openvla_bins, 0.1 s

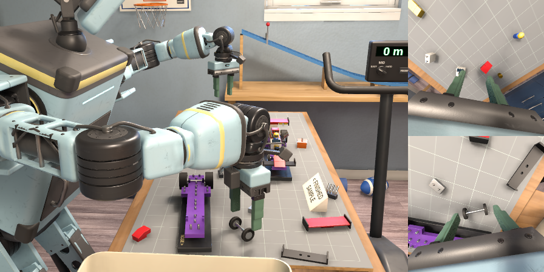R 89 169 913, 2 94 34, 44 30 -85, 76. L 73 -163 1601, 1 94 33, -84 18 -51, 48. Base. Camera 528, -1 -94 -34

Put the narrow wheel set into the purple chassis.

128 128 128 128 128 128 176 130 122 140 128 124 128 111 128 128 128
